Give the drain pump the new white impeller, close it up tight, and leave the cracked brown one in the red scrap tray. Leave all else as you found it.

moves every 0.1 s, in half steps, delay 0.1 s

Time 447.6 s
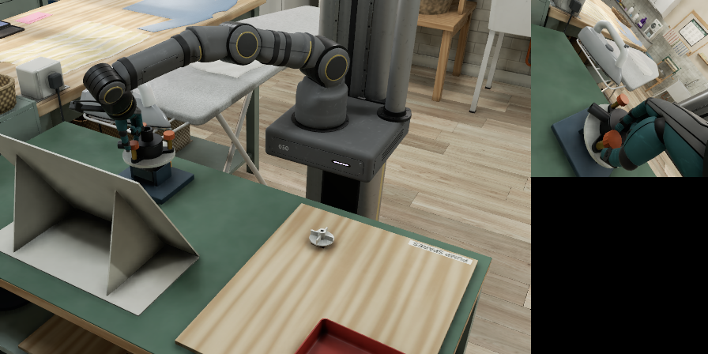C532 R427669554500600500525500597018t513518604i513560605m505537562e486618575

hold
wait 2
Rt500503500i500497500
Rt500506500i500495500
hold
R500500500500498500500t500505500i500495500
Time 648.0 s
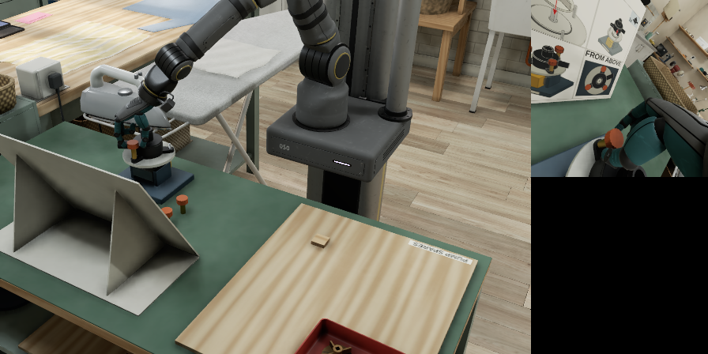C532 R428669553501600500401501490017t512518604i512560605m506536559e515583586

R495496502499410502500m500500502
R496498500498408499500m500500502
R496496498496398498500
R496494498496384498500
R496492498496374498500
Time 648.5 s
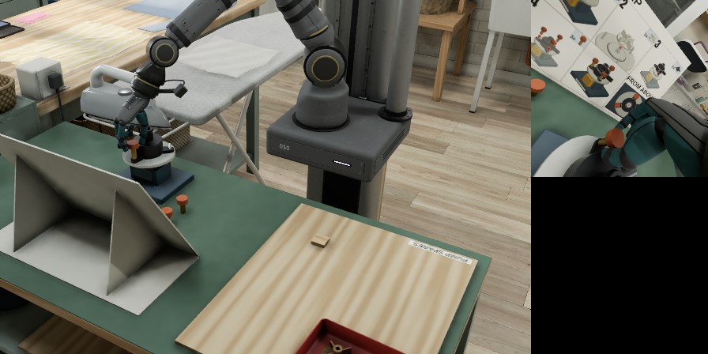C532 R428669553500600502438502421017t512518604i512560605m506536562e501586610

R496492498495368497500e407592573
R498496499495366497500
R497498501496366498500
R498500504499366497500
R499500502499372497500
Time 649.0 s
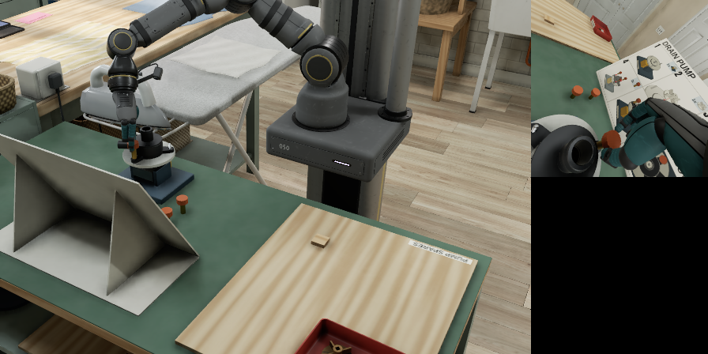C532 R427668553499600500530501405017t512518604i512560605m506536562e483606616

R501502503500392496500
R501502503500420496500
R503502504501454498500
R501500503501478498500
R502500501
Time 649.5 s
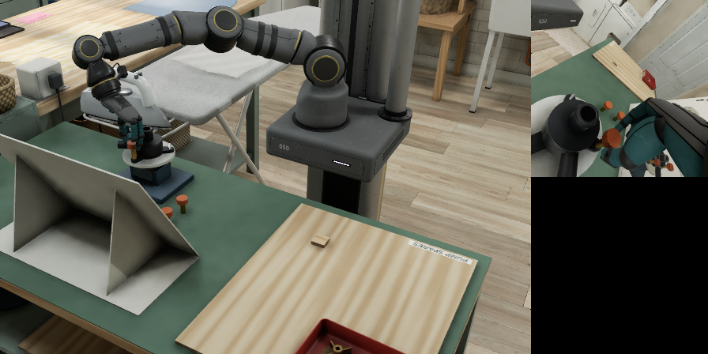C532 R427668553500600499576500435017t512518604i512560605m506536562e476620602

hold
hold
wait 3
R502500501
hold
hold
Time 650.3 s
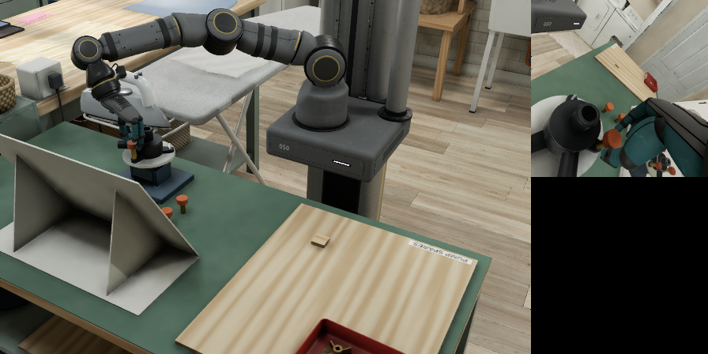C532 R428669554500600500576500436017t512518604i512560605m506536562e476620602

hold
Rt500501500i500498500
Rt500505500i500495500
Ri500495500
R500500500502502501500t500505500i500494500
Rt501500500i500498500
R500500500500506500500t500505499i501494499
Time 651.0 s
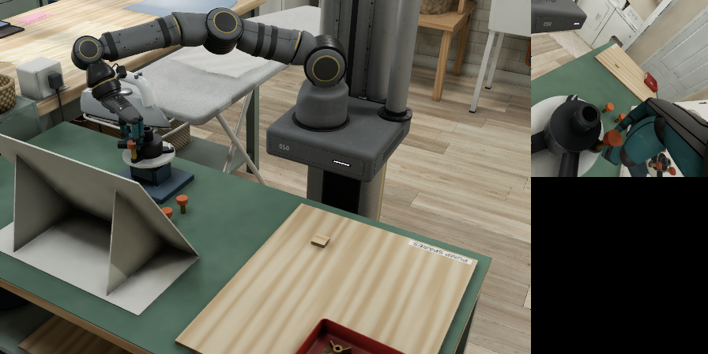C532 R428669554500600500576500435012t513522605i512556606m506536562e476620602

R500500500500524500500t501510497i502489496m500500498
R498500499500548500500t501514496i502486495m500500497
R498498499500582500500
R500498500500610500500t502514496m500500497
R500498500500628500500i502487496m500500497
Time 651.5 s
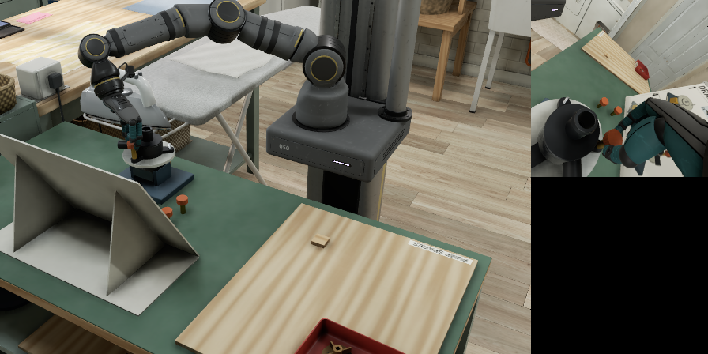C532 R428669553500600501553500415010t513523604i513554605m506536559e480610613

R500498500499634502500t501514496
R500498500499636502500m500500497
R500500500499634502500
R499500502500630500500
R499502502500624500500m500501498
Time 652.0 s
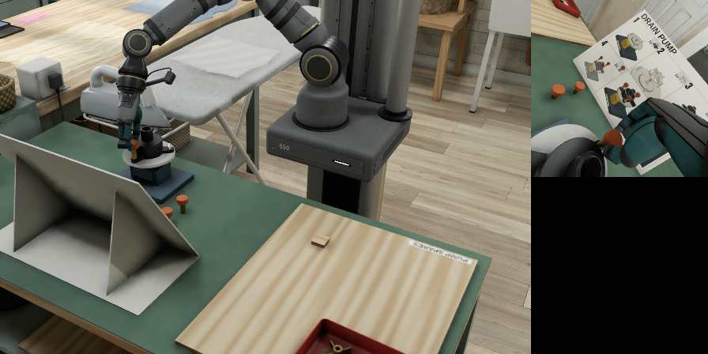C532 R428669553500600501459501409010t512523604i513554605m506536555e498589614

R499500502499614502500
R499498502499602502500e568468406
R500498500499594502500
R500498500500596500500
R500498500502602501500
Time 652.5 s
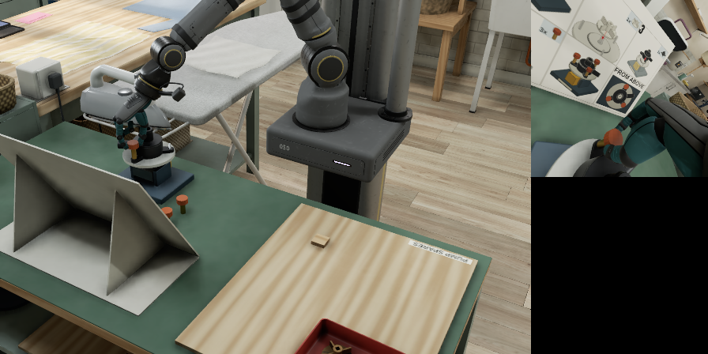C532 R428669554501600500407501464010t512524604i513555605m506537553e511582595

R500498500504612502500e525518412
R499498502503622504500
R499498502503630504500
R499496502504634502500
R500498500504634502500
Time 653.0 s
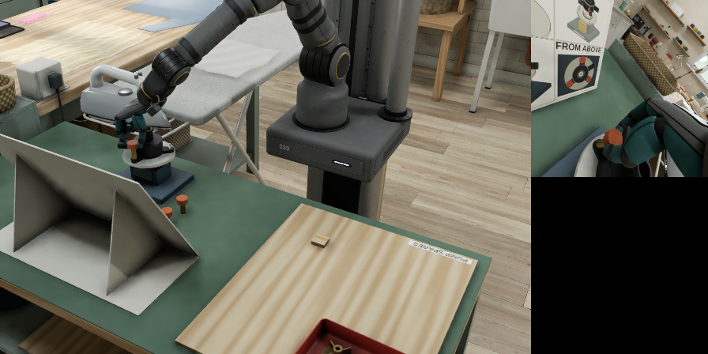C532 R428669554501600499412501547010t513523604i513555605m506537553e513588577

R500498500503634499500
R501498498502626501500
R501498498503606499500
R501498498501576498500
R503498499500542500500
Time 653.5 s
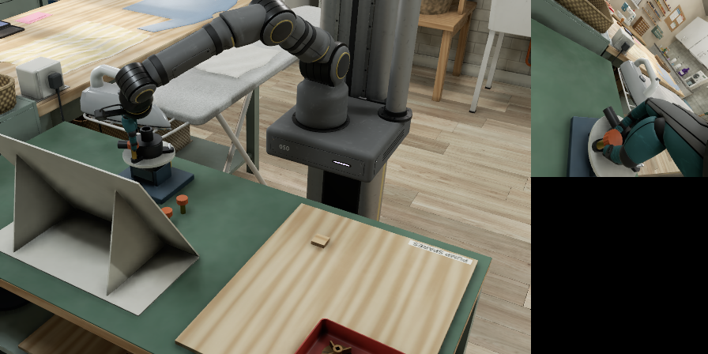C532 R428669554500600500483500599010t512523604i513555605m506537553e500607566

hold
R502498501500504500500
hold
R500498500
hold
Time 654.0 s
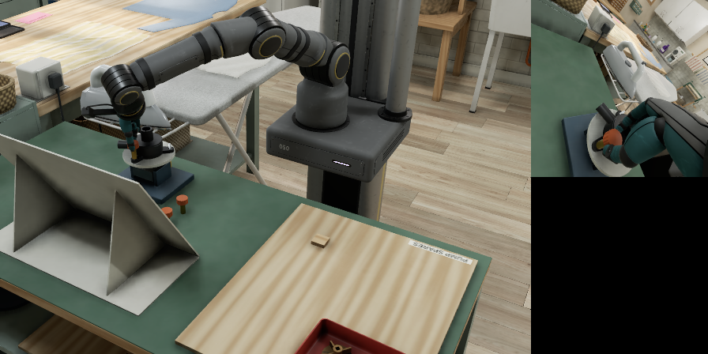C532 R428669554500600500496500600010t513523604i513555605m506537553e499609566

hold
Rt501508498i501492498
R500498500500494500500t500501500i500499500
R500498500500476500500t500499500i500501500
R500498500500452500500t500498500i500501500
R500498500500418500500t500498500i500502500
R500498500500392500500t500497500i500502500
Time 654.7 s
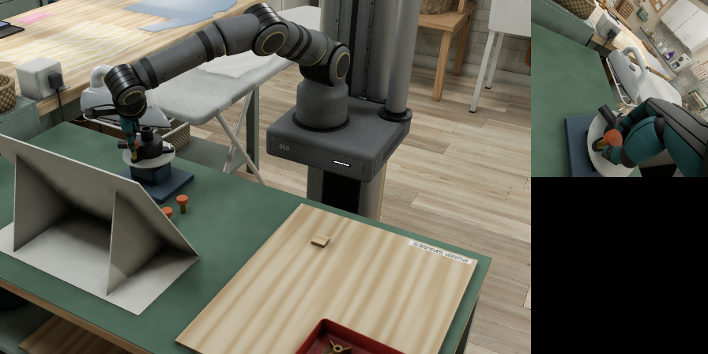C532 R428669554500600500479500598014t513521604i512557605m506537553e504603567

R500498500500374500500i500502500
R502500501500368500500m500500501
R500500500500366500500i500501500m500499505
R500500500498366499500m500499506
R500500500498372499500m500499506
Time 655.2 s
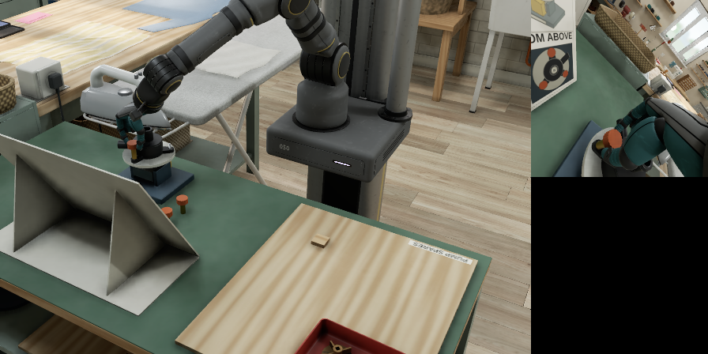C532 R428669554501600501409500542017t512519604i512559605m506537556e515586580

R500500500498380499500i500501500m499500505
R499498502497392501500m499500502
R496498503497402501500m500500502
R496498503497410501500m500501501
R496498500498406499500e437520612
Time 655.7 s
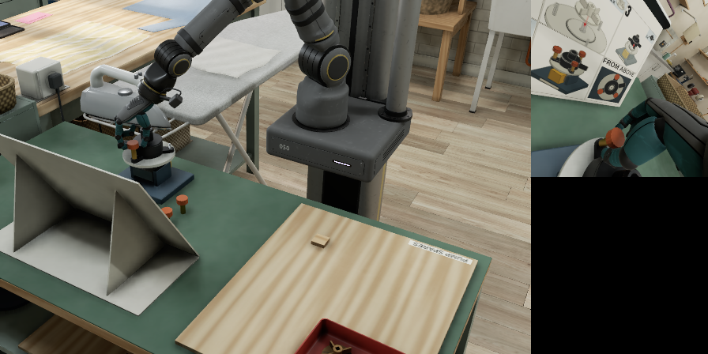C532 R428669554501600501408501461017t512519604i512561605m505536561e510582598

R496496498498396499500
R496494500496384498500
R496494500495374497500
R496494500495370497500
R496494500495366497500
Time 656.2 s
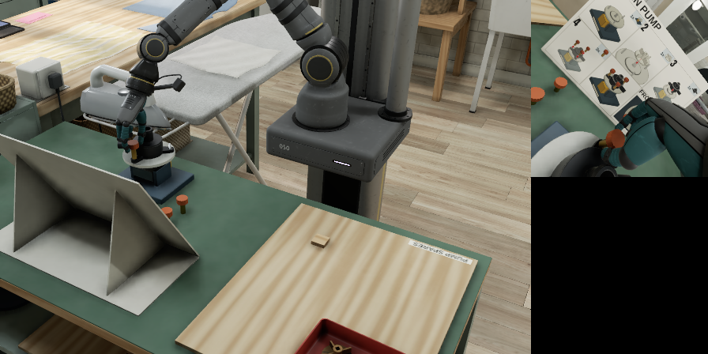C532 R428669553500600503456502410018t513519604i512561605m505537562e497590616

R497496501496366498500
R497500501497366496500
R499502502499374497500
R501502503502394496500
R503502504502424496500
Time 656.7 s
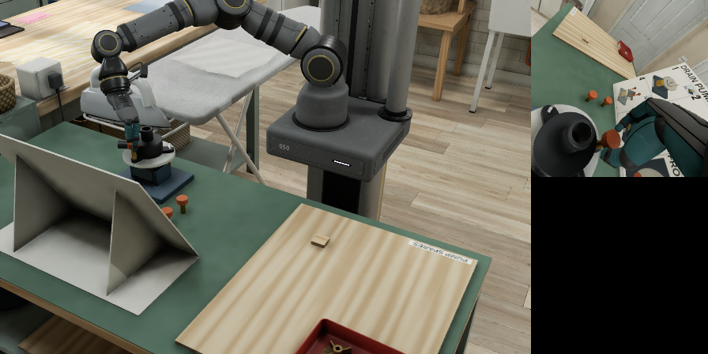C532 R427669553499600499557500418018t513519604i512561605m505537562e477616610

R503500504502458496500
hold
R502500501
hold
R500500500500500500500
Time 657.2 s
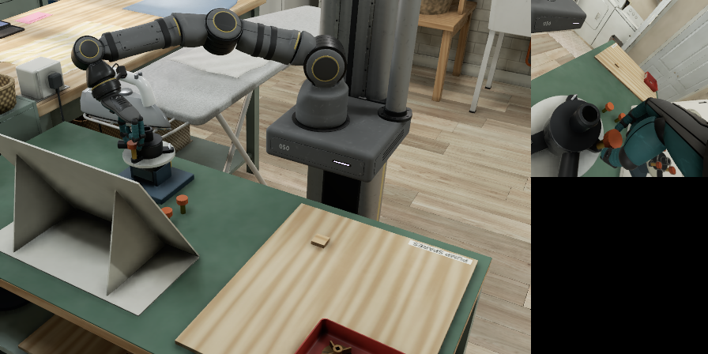C532 R428669554500600500576500435018t513519604i512561605m505537562e476621603

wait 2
Rt500504500i500495500
Rt500505500i500494500
Ri500494500
Rt500502500i501494500
R501498498500502500500t500504499i501494498
R500498500500506500500t501509498i502490497m500500498
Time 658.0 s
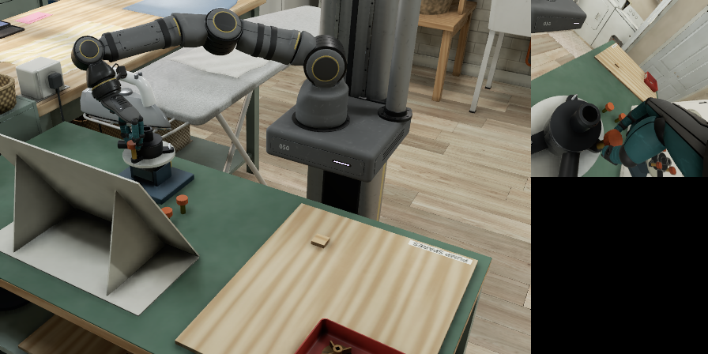C532 R428669553500600500576500435012t513521605i513556606m505537562e476621603

R500500500500524500500t501514496i502486495m500500497
R500500500500548500500i502487496
R500498500500582500500t501514496i502486496m500500497e528436589
R500498500500610500500
R500498500500626500500m500500497
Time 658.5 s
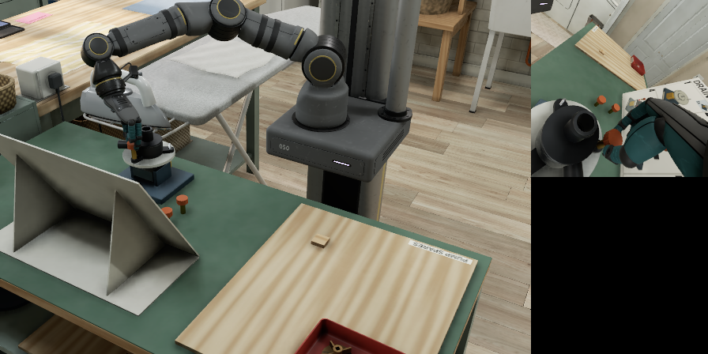C532 R428669553500600500552500415010t512523604i514555605m505537558e477615611

R500498500500634500500
R500500500500634500500
R500500500500634500500t503513496i501487496m500500498
R499502502499630502500
R499502502501624503500
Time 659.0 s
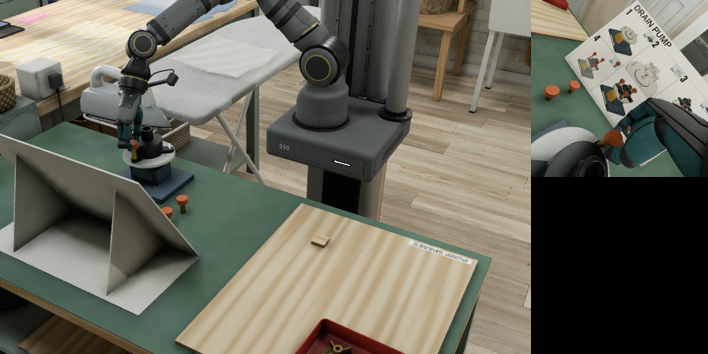C532 R428669553501600501451501413010t512523604i513555605m505537555e497590617

R499500502501614503500t504513497m500500498
R499498502499604502500e572462393
R500498500499598502500
R500498500500600500500
R500498500502608501500e535506410
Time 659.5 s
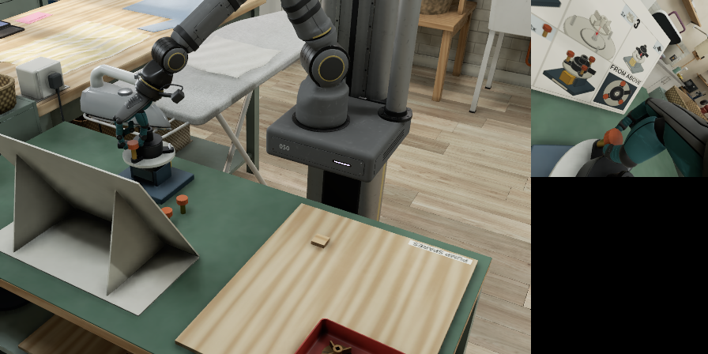C532 R428669554501600499404501472010t513524604i513555605m505537553e511582595

R500498500504618502500
R498498499503626504500
R498498499503632504500
R498498499504634502500
R500498500504636502500
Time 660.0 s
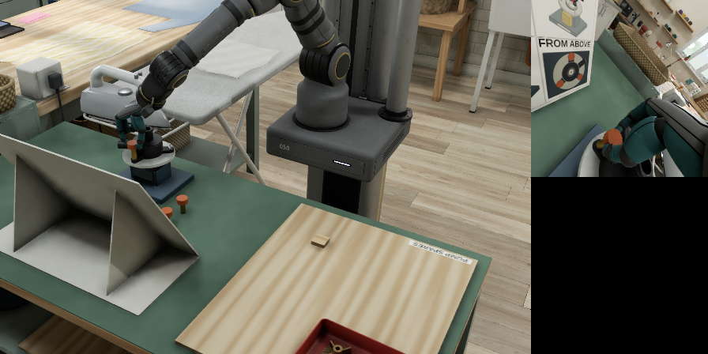C532 R428669554500600499419501559011t514523604i513555605m505537553e511588578

R501498498504634500500
R501498498503622499500
R501498498503602499500
R501498498500570500500
R503498499502538501500
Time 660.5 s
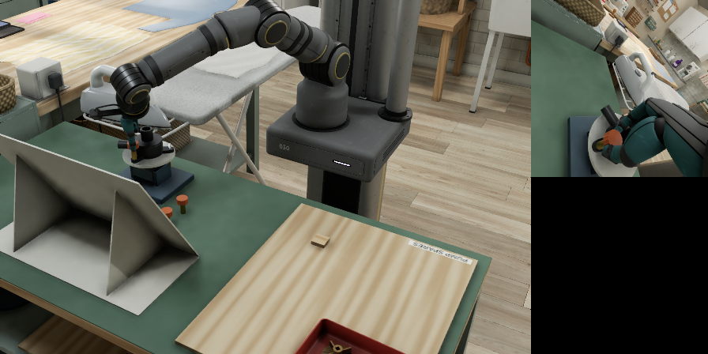C532 R428669554500600500489500599011t513522604i513554605m505537553e499606567

hold
R501498498
hold
hold
hold
Rt501507498i501493498
